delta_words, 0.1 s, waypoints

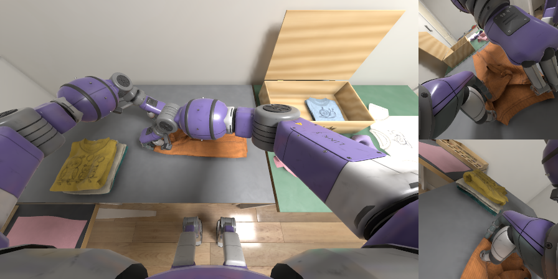R -223 542 249, 0 100 0, -100 0 6, 29, tips 15 25 124, 21 69 125, 4 69 125, -13 69 122. L -215 541 378, 0 100 0, -100 0 6, 29, tips 15 -25 125, 21 -69 125, 4 -69 126, -12 -70 121. Base. Head 0 62. Camera 571, 0 88 47, 100 0 0

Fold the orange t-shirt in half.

R down 12 away 1 tipaway 0 open 1t500500500i500501500m500500500r500500500 L down 12 near 1 tipaway 0 close 1t500500500i500500500m500500500r500500500 B500500500 E499499
